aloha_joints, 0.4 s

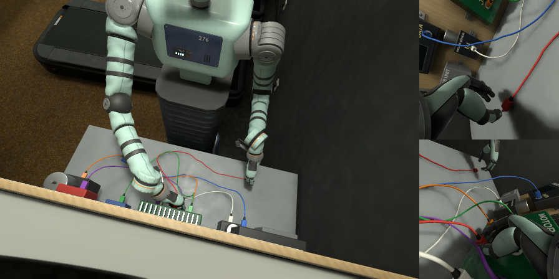R joints 53 7 -43 54 78 -61 -44, 542 59 102, 32 0 -95, 1 100 0, 10, tips 17 27 105, 24 50 106, 4 50 105. L joints -14 13 0 121 20 -82 21, 337 343 56, 0 31 -95, -100 0 0, 25, tips 13 -20 104, 20 -58 105, 5 -58 105. Torso joints 406. Base. Camera 625 134 960, -42 -1 -91, -21 97 9
[-0.248, 0.225, -0.002, 2.106, 0.345, -1.425, 0.362, 0.32, 0.013, -0.020, 0.104, 0.020, -0.058, 0.105, 0.005, -0.058, 0.105, 0.927, 0.125, -0.747, 0.941, 1.355, -1.068, -0.775, 0.12, 0.017, 0.027, 0.105, 0.024, 0.050, 0.106, 0.004, 0.050, 0.105, 0.406, 0.000, 0.000, 0.000]

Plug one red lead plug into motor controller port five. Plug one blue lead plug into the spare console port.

[-0.247, 0.226, 0.000, 2.103, 0.346, -1.423, 0.361, 0.31, 0.013, -0.020, 0.104, 0.020, -0.058, 0.105, 0.005, -0.059, 0.105, 0.923, 0.127, -0.755, 0.962, 1.332, -1.067, -0.744, 0.00, 0.014, 0.035, 0.101, 0.020, 0.048, 0.104, 0.004, 0.050, 0.103, 0.406, 0.000, 0.000, 0.000]
